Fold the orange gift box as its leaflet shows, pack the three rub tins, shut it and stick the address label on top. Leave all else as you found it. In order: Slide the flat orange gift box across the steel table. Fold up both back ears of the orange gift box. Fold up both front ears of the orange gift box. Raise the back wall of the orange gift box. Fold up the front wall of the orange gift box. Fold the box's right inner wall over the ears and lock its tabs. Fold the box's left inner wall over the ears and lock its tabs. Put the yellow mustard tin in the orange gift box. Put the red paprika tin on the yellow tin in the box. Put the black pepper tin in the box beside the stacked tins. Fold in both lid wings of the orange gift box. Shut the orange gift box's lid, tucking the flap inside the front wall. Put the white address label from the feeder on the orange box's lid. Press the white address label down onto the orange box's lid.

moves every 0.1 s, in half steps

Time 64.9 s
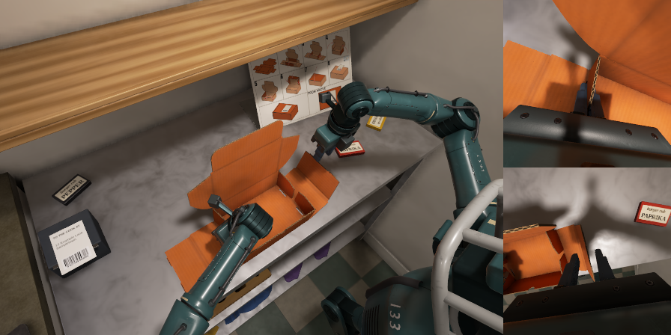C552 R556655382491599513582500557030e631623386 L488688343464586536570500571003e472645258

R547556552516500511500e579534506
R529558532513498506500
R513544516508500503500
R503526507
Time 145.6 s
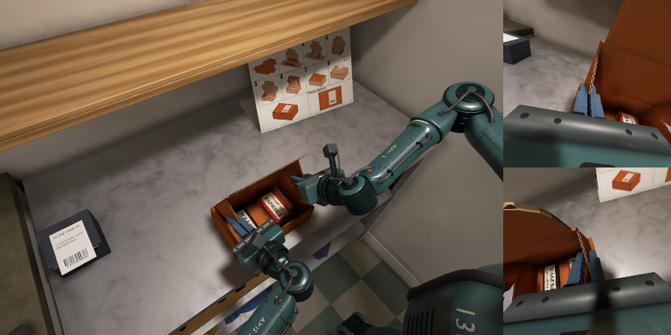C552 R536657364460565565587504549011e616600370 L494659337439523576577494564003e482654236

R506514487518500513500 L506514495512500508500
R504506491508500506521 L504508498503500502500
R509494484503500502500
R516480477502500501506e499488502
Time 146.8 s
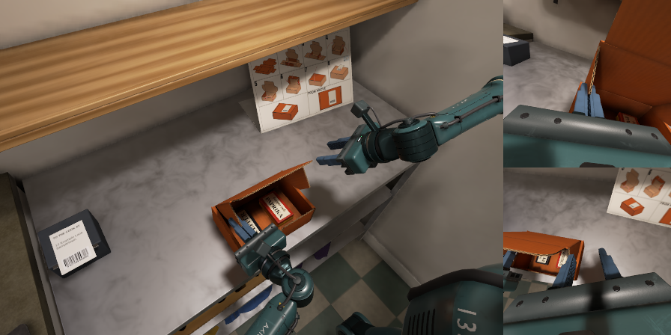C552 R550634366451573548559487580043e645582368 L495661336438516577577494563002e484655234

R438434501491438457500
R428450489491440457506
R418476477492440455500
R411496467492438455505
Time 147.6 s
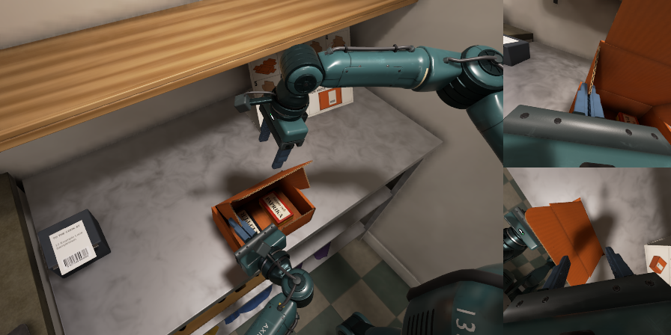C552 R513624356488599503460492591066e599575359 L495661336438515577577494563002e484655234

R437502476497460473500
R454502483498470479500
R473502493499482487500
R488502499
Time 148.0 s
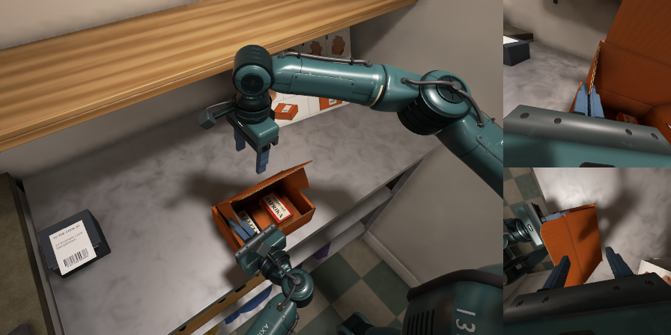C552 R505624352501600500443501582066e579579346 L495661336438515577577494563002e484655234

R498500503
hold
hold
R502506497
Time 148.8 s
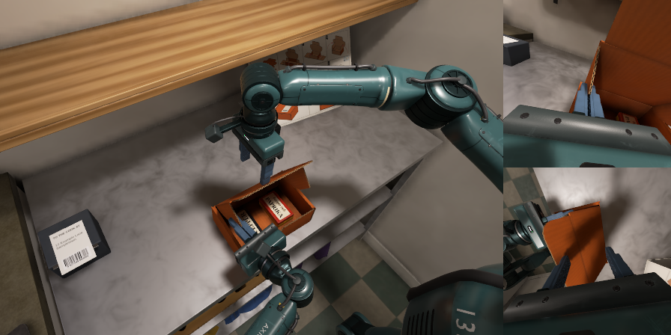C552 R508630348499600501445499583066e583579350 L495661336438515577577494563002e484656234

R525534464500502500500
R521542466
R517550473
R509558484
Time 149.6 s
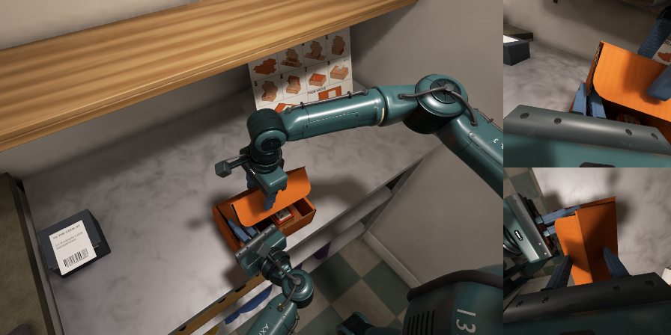C552 R511649344499600500445500584059e585586354 L495661336438516577577494563010e484656234

R494518508500500500508 L499500502498500499509
R501492496
R507474486 L504498498500502500515
R509468487 L511498488
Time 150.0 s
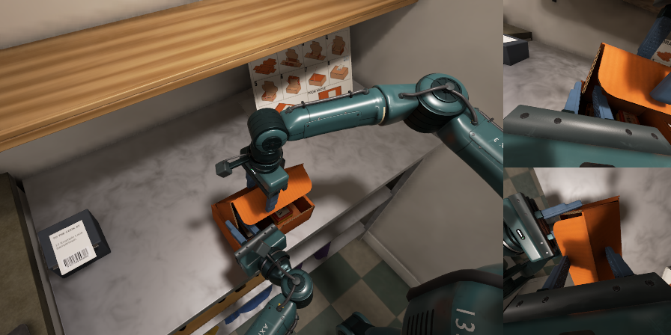C552 R511647343499600500445500584067e585586354 L495661336439516578578494562022e483655234

R507476490 L517496475500502500500
R503486495 L522494462498502499500
L522492447498502499506e493494468
L494498445492506490500
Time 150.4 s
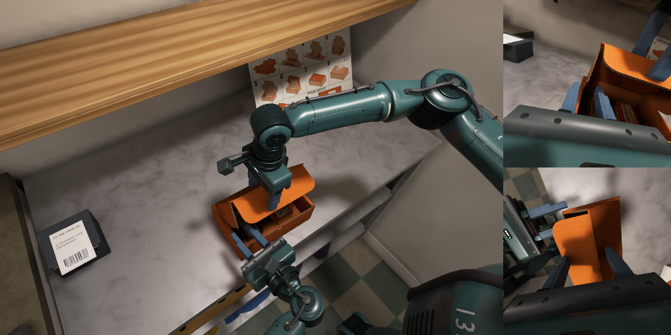C552 R512644341499600500445500584067e586584354 L500660326441518579579494561028e483655229

L455504452485510480506
L430512468477514467500
L422518483470518460506
L428520506468520456500
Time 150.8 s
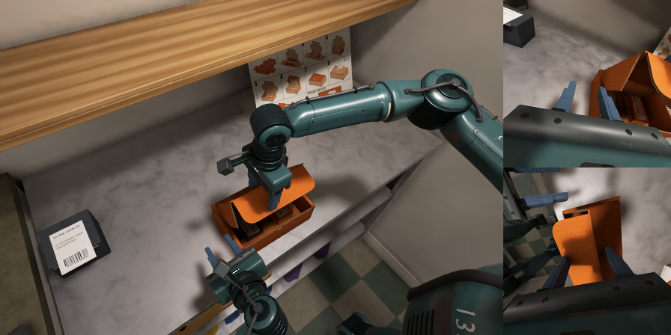C552 R512644341499600500445500584067e586584355 L485663321458545579583484554040e472639213

L437524532468520456500e464424499
L445524552469520457505
L450526562469518457500
L456528567469518457506
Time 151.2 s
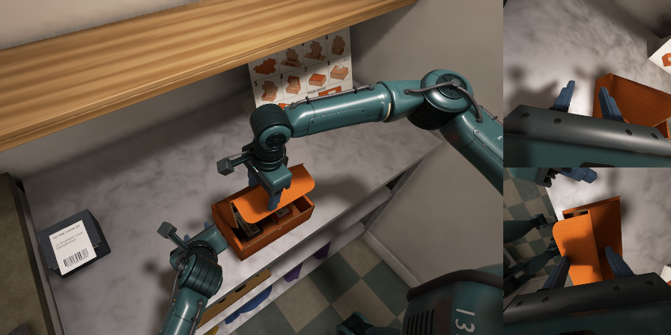C552 R512644341499600500445500584067e586584354 L473668332487571569582469547049e466627218

L468528570469520457500e497498595
L482528572469520457506
L500528570471520458500
L513524565475518463500
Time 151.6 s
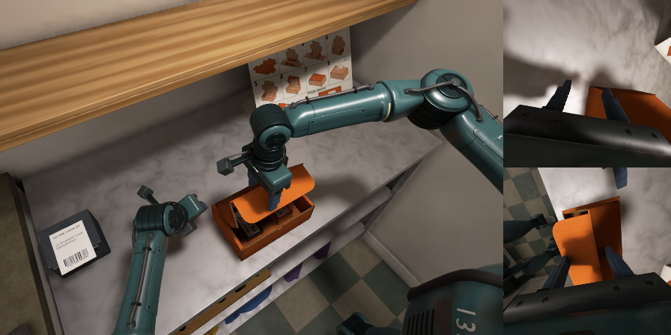C552 R512644341499600500445500584067e586584355 L470673348520583552577454544057e467628241

L521522558475516466505
L538522553476514468500
L561522552476514468500
L567518544483510476500
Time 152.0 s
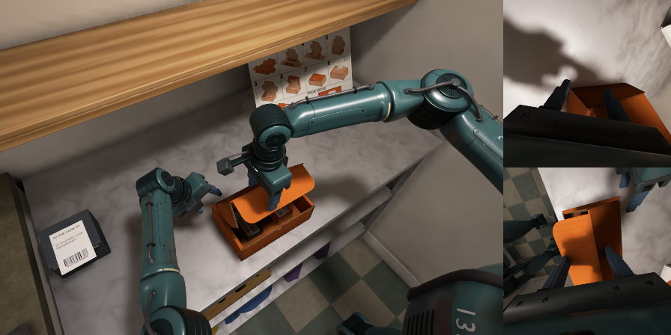C552 R512644341499600500445500584067e586584354 L481678360546582534570443544062e478627267

L553512529491504489500
L530508513
hold
L500504500500500500500
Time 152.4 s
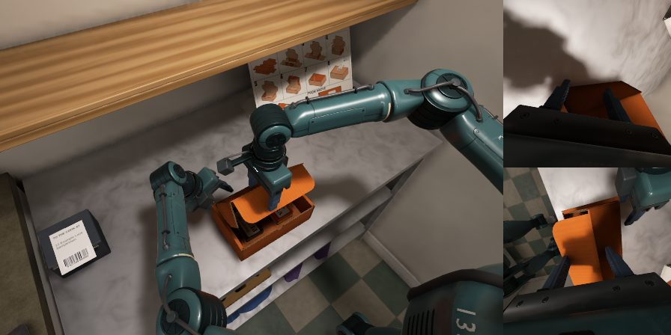C552 R512644341499600500445500584067e586584354 L487679362548582531569443545062e483628274

hold
hold
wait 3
L497500501
hold
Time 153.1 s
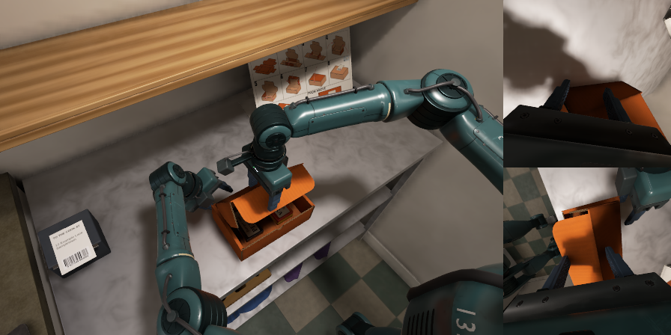C552 R512644341499600500445500584067e586584355 L486679362548582531569442545062e483628274

hold
L501500498
R499502502 L503500495
R498504503 L506500492
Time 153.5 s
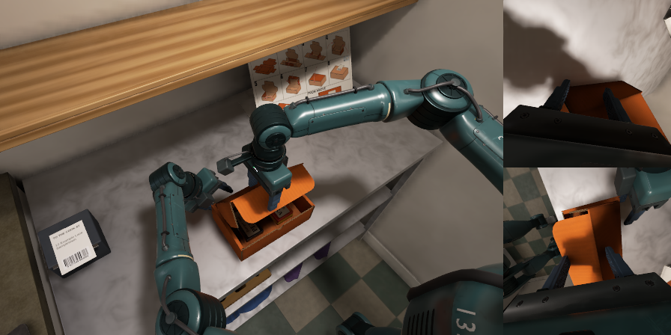C552 R512644341499600500445500584067e586584354 L487679362548582531569442545062e483628273

R497512508 L510500490
R496522512502500501487 L511502488
R495532514505500503500 L507502490
R495540514510500507484 L506500495
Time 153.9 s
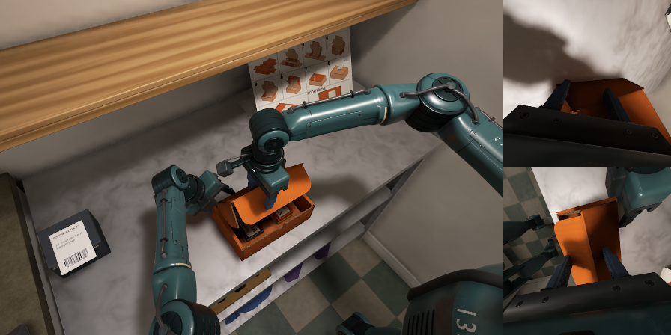C552 R511648343497600502445497584053e586586355 L488679360548582532569443545062e481629270

R498544506516500509500e505502503
R503542499523500513500e508490503
R506536492529500518500 L501502498
R509534487530500520500
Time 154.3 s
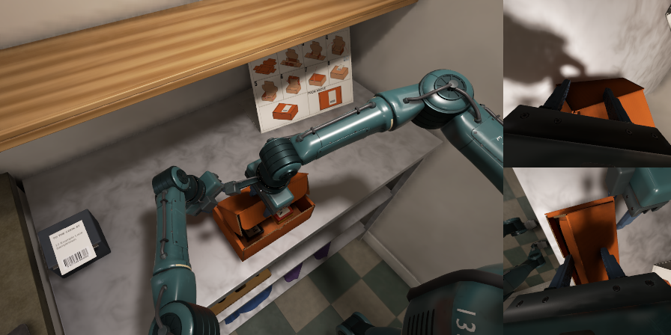C552 R512656343487597519447477582051e587584356 L488679360548582532569443545062e481630270

R509534487531500522500
R506534487530500520500
R506534487525498517500
R505530486520498514513
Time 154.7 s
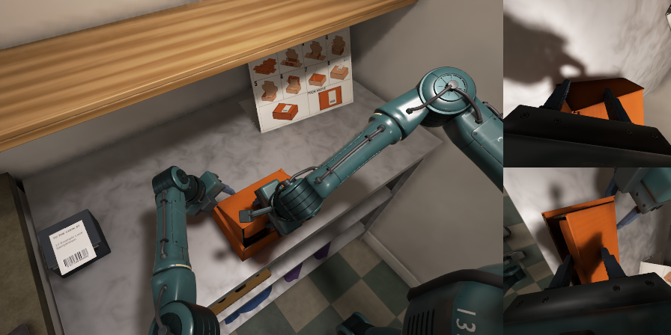C552 R514663340474589538452454574051e587582354 L489679360548582531568442545062e481630270

R510524482507500505500e486498488
R513516477492500494524e497502498 L500500500500500500500
R515514479479500485500e504514508
R515518479472500481529e508522513
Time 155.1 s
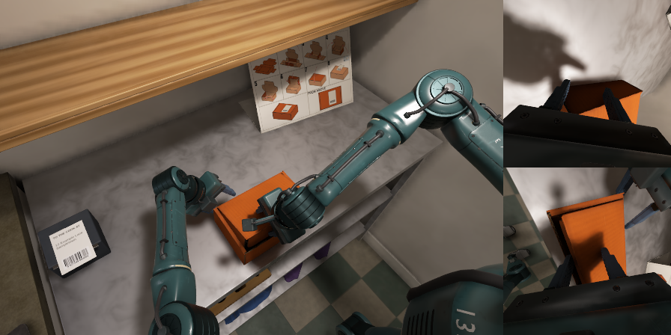C552 R516666336479592532450461577052e586583354 L489679359548582531568443545062e481630269

R514524480470500480500e506526512
R510528485469500481500 L500500500
R506528492473500483500
R503526495480500486500
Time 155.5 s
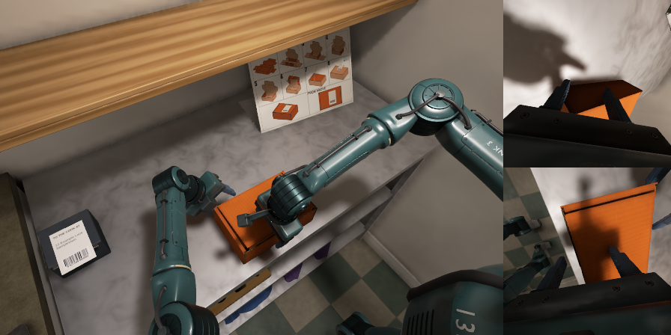C552 R518671333490599513446483583081e587589356 L489679359548582531569443545062e481630269

R502518497488500492500
R501510498
hold
hold
hold
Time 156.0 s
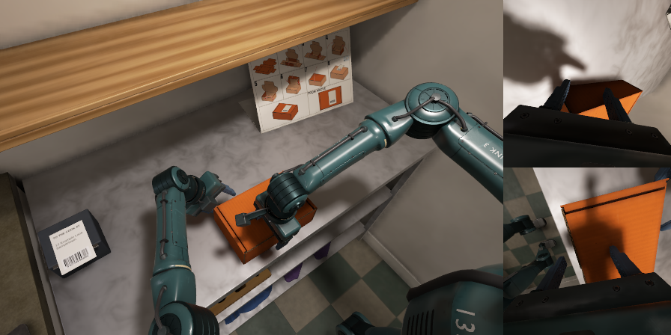C552 R518672333492599511446487583081e586592356 L489679359548582531569443545062e481630269

R503490502496510499496 L484498499500504510500
R506476509493524500487 L463496497501510523495e492476502
R514464532489542502500 L434494493504520539500e487466501
R526462554485556504491 L412492490508526552497e482466495
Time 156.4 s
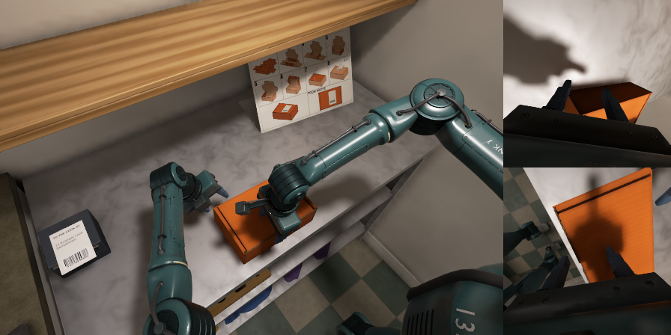C552 R520668336493600507461491592068e590590358 L481678359537588529580454538057e479626270

R535468573482564505500 L404490484508528559500
R540474586482566505490e573496536 L405488473506530562497
R543482588482566505500e573498531 L414490452506530562500
R544482591482566505490e574500527 L421490435507530563497
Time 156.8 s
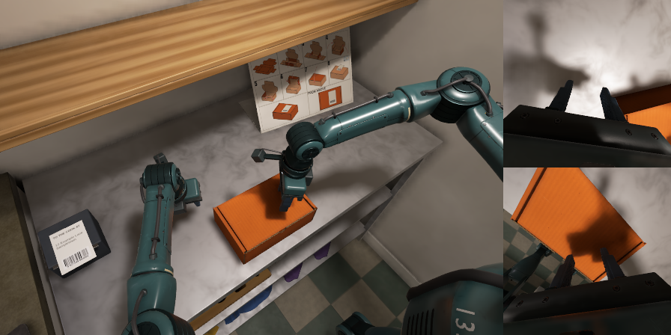C552 R528662353490599497508503600049e605589366 L461676353501595530598494517051e472620262

R540482583483562503500e564502520 L428490425508530562500
R535484573484554501500e551502514 L431488423507530561496
R524490550489536502500 L433490422507530561500
R513496526494520501500 L433490422507530561497
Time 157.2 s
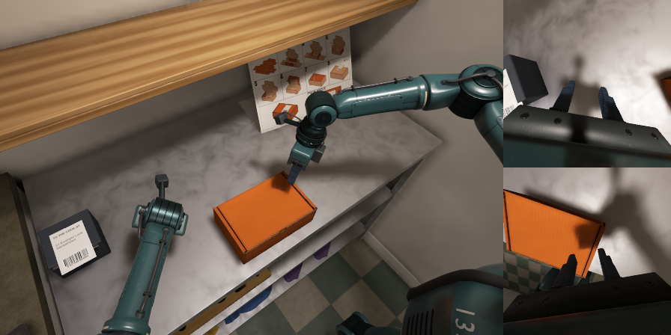C552 R535659367486599491543514589040e616589369 L448674338470587538594533499044e464617240

R504498508500508500500 L431490423507530561500
L430488425508530562497
R500500500500500500500 L434486423508530562500
L434480423508530562496
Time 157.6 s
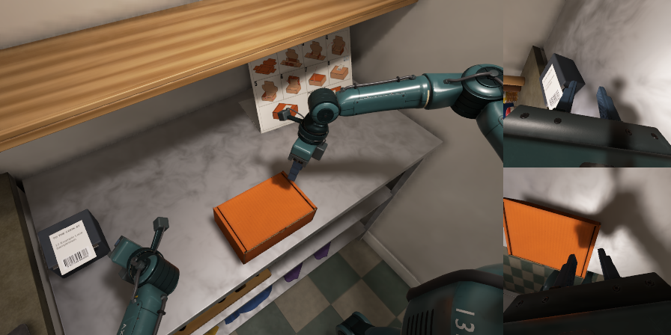C552 R536659369485598491548515586040e617589369 L433672322444565552567572483038e463617218

L436476424507530561500
L442476429506528558500
L457480446505522545500
L472486463504516529500
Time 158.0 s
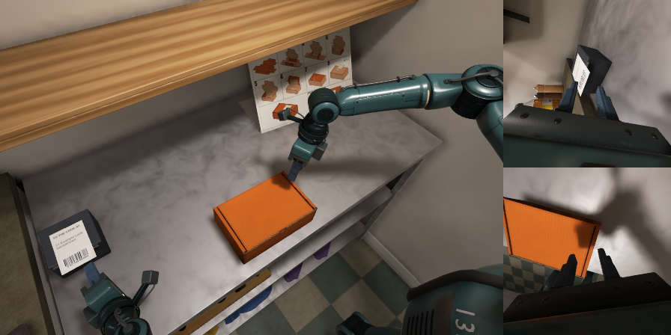C552 R536658369485598490548516586040e617590369 L420667305435533568524594477034e467616201

L485492483503508517500
hold
hold
hold
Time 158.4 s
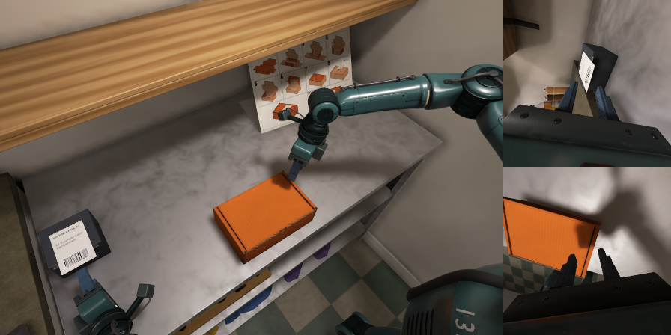C552 R536659369485598490548516586040e617590369 L418666302435528571516596477034e468615199

L494504505503500502500
L486510513510500507500
L479518520516500511500
L473524525520500514496
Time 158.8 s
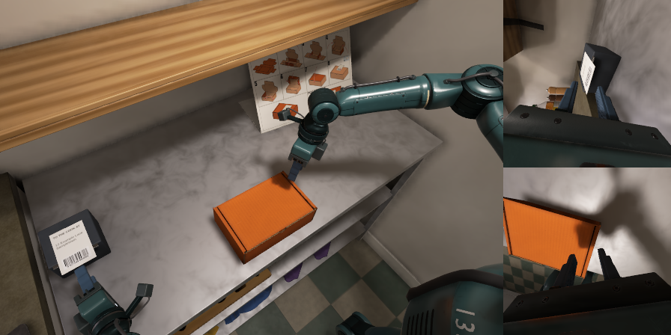C552 R536659369485598490548516586040e617589369 L416667304434522572513598482034e468620202

L472522529516500511500
L474516531513500509500
L473508528507500507500
L476504525502500504486
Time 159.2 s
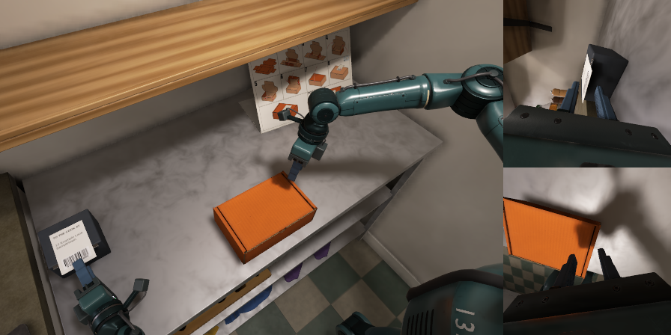C552 R536659369485598490548516586040e617589369 L409672311433508574505600493030e468628210

L483498517502500501500
L493500510
hold
hold
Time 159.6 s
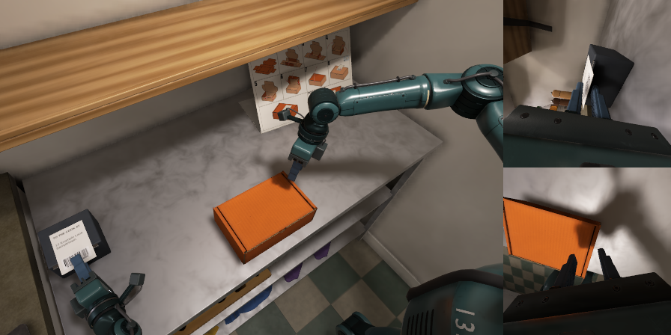C552 R536659369485598490548516586040e617589369 L407671314433507574504600494016e468629213

L500500500500500500490
hold
hold
hold
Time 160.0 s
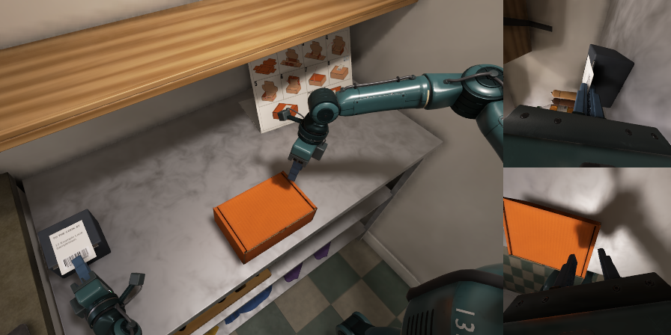C552 R536659369485598490548516586040e617589369 L407671314433507574504600494003e468629213

L500500500500500500495
hold
hold
hold
hold
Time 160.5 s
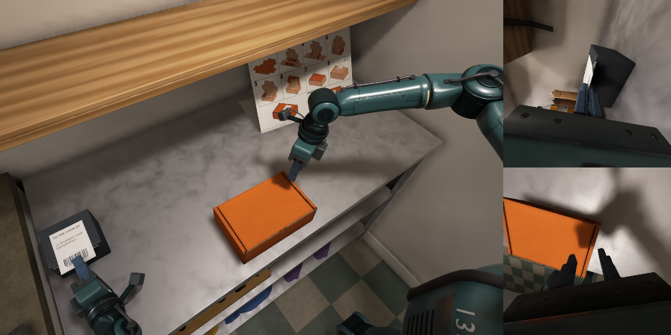C552 R536659369485598490548516586040e617589369 L407671314433506574504600495000e468629213

L500502500
L500498500
L501490498
L503480495
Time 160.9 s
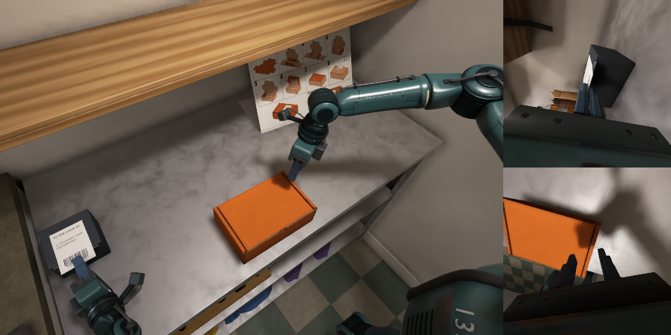C552 R536659369485598490548516586040e617590369 L407670314433507574504600494000e468629212

L511472488
L518466481
L528464478
L539464476
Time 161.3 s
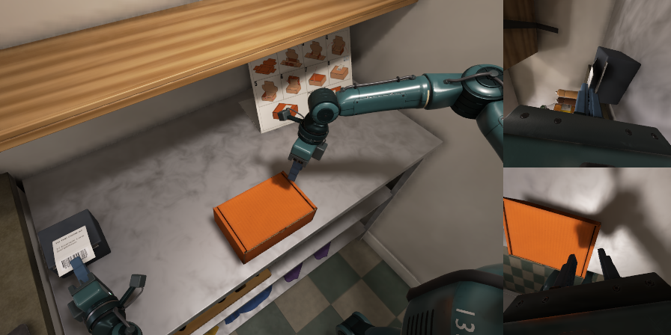C552 R536659369485598490548516586040e617589369 L411664310433507574504600494000e467624206

L558470489
L578476507
L593484523
L600490531
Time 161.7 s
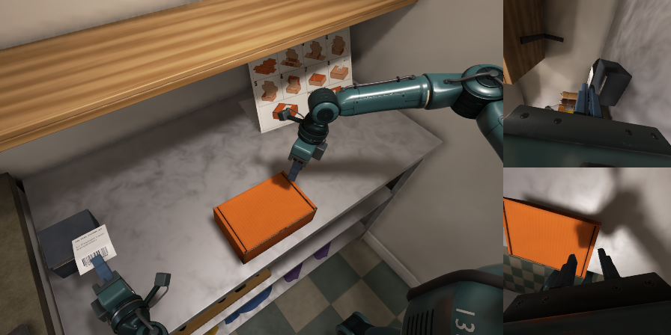C552 R536659369485598490548516586040e617590369 L426658310433507574504600494000e468622202

L604490536
L601490536500502500500e497520532
L601492536e497524539
L601494536
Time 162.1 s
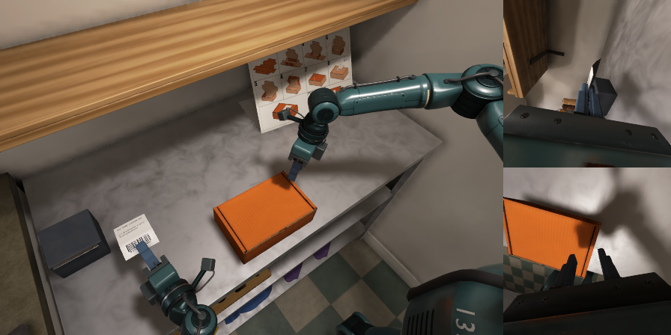C552 R536659369485598490548516586040e617589369 L448657318434507574504600494000e468626209

L604500536
L603500535
L603500535500502500500
L601498536e520546570
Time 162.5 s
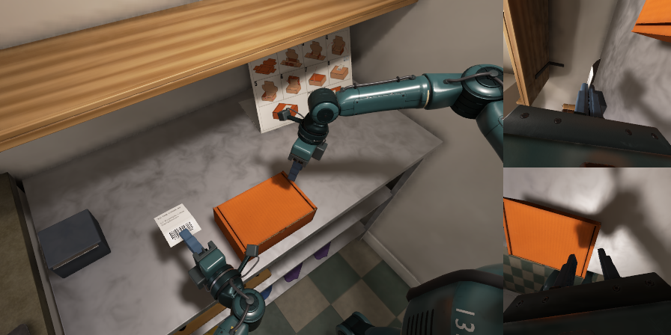C552 R536659369485598490548516586040e617589369 L471657325434507575504600494000e470637221

L601500536e525546576
L603500535e533548579
L603500535500502500500
L603500535
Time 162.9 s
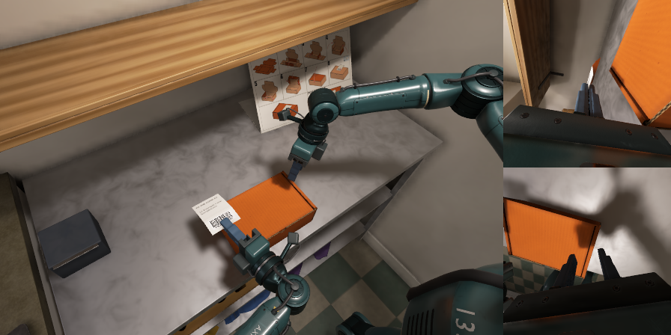C552 R536659369485598490548516586040e617589369 L493657333435508575504600493000e477647237

L601502536
L603506535e563538578
L601508533502502501500e565532572
L595508532e566528563
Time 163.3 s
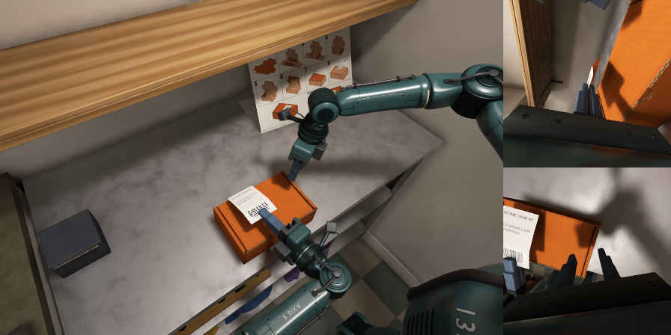C552 R536659369485598490548516586040e617589369 L515658340435507576504600494000e491656254

L573508524e555520548
L549504517
L523502509
hold
